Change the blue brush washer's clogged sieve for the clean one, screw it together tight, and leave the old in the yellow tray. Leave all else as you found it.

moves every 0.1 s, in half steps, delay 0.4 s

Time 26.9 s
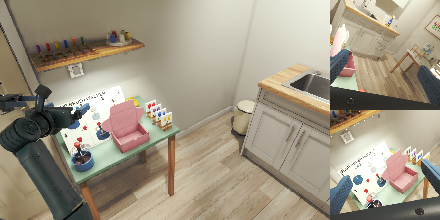C535 R421592385505530595600499495110e455628293 L348622441599507511513465407110e266678398

R502500492495502508500 L519516504503498505500
R504498481490506518496 L541534510506496510500
R512496459484512531500 L564558512507494515500
R519498439478518544487 L576576512508494516500
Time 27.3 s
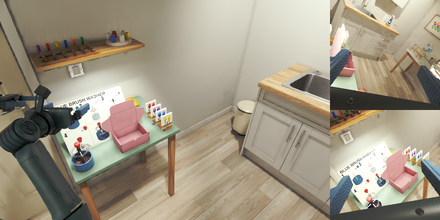C535 R421592385505530595600499495110e455628293 L348622441599507511513465407110e266678398

R521506424469528557500 L574592506508492516500
R515520422463536565491 L566602499508492516500
R505542440461544569500 L552610493508492516500e518522453
R493564466458550569493 L543616490509494518500e514520447
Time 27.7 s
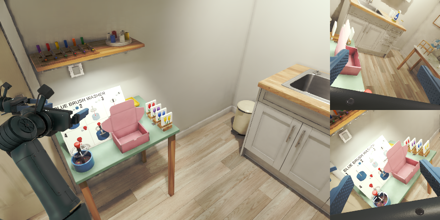C535 R423592377505541591597518486098e455624289 L360633443598515515519471406110e269679398

R481582500456554562500 L533620484509494518500
R469592526459554556495e509484553 L522620479508494516500
R461598548465552545500e508494570 L509620473508492516500
R459598559468550536495e506496581 L499618468508494516500
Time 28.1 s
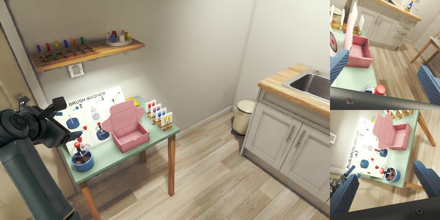C535 R424599365505566575570551450082e455617284 L372655443595525521527479406110e273683389

R458596569471546530500e499504597 L489618464508494516500
R457592574474544526496e495514598 L481614465507494515500
R455590580477540524500e483520602 L475602464506494513500
R456588581478538518496 L474588466506494513500
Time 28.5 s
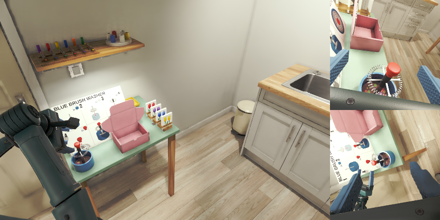C535 R417619373503585553527550418072e457616299 L375679437590534527533489406110e271685376

R456586584481536514500 L477564474506496510500
R455586587482534513496 L482542483505498508500
R455584587484534512500 L490520492
R456582589483532511496 L497508495
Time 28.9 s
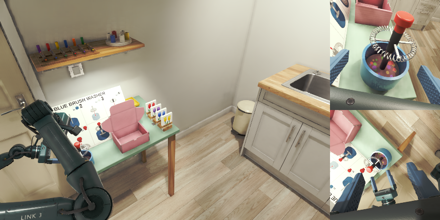C535 R408638389502593535494536407064e454619320 L371701430585541533538497407110e266684364

R456580589483532511500
R455580591484532508497
R455580591485532507500
R455578591485532507500
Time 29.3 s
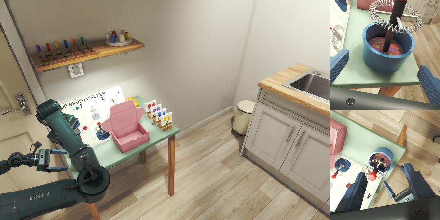C535 R398656406502598522469521407056e444626339 L368706428583543535539500408110e264683360

R461570581484530505500
R467558568486528504500
R479538546490522504500
R487520525494514501500
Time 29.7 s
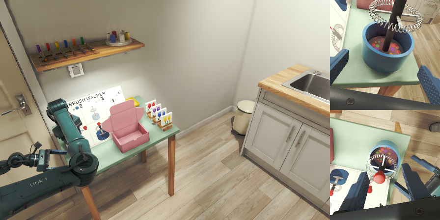C535 R389672424501600509448508415053e428631356 L368707428583543535539500408110e264683360

R496508509498508501500
hold
hold
hold
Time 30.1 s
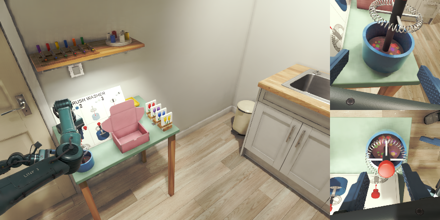C535 R384681434500600500435500424053e415631365 L368706428583543535539500408110e264683360

L515512505
R498502501500500500495 L531524509
R497518499 L549532514
R495536496500500500494 L556532517500498500500
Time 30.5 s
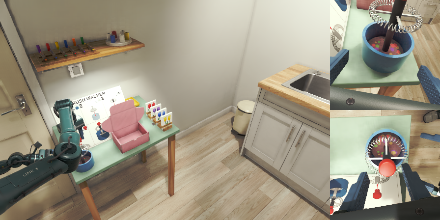C535 R384681435500600500434500425053e414631365 L368706428583543535539500408110e264683360

R497544495 L557526519
R499542498 L548518517
R502534499 L536510516
R500524500 L525508510
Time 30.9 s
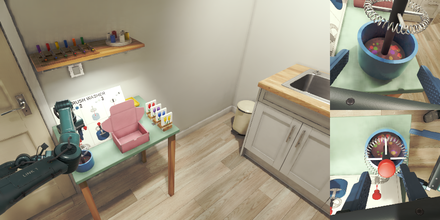C535 R383684434500600500434500425044e414633365 L377712431583543535539500408110e273685364

R500512500 L515504505
R500506500500500500497 L506502501
R500502500500500500497
hold
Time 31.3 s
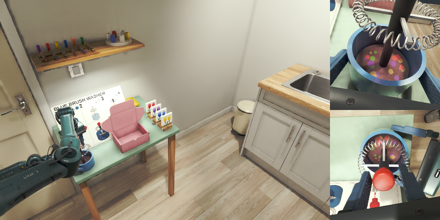C535 R383692434500600500434500425044e413636364 L385715434583543536540500408110e281687367

R500500500500500500477 L502500499498500501488
hold
L502500499
hold
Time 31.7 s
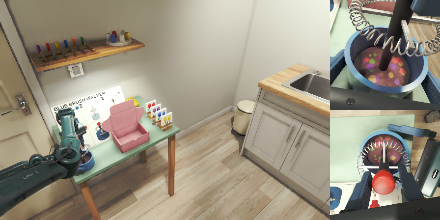C535 R383692434500600500434500425041e413636364 L386715434583543536540500408110e282687367

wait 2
R497500499500486500500
R497500499500470500500
R497500499500448500500
R497500499500432500500
